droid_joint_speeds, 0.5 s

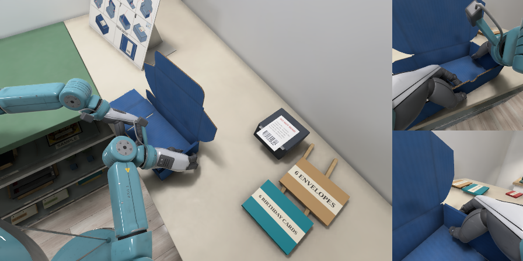R joints 44 1 -58 79 -25 -102 138, 574 -89 24, 62 4 -78, 18 -98 8, 9, tips 15 34 123, 21 60 124, 4 57 122. L joints 46 35 -54 94 66 -55 39, 487 67 21, -34 -52 -78, -93 30 21, 0, tips 21 -40 123, 26 -52 123, 4 -53 121. Torso joints 286. Base. Camera 371 -274 644, 40 31 -86, 64 -76 2

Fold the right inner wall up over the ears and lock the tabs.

[0.00, 0.00, 0.00, -0.01, 0.00, 0.01, 0.01, 1.00, 0.002, 0.016, -0.007, -0.001, -0.014, -0.006, 0.002, -0.009, -0.002, 0.00, 0.00, 0.00, 0.00, 0.00, 0.00, 0.00, 1.00, -0.001, 0.014, 0.008, 0.001, -0.006, 0.003, 0.000, -0.002, 0.001, 0.000, 0.000, 0.000, 0.000]
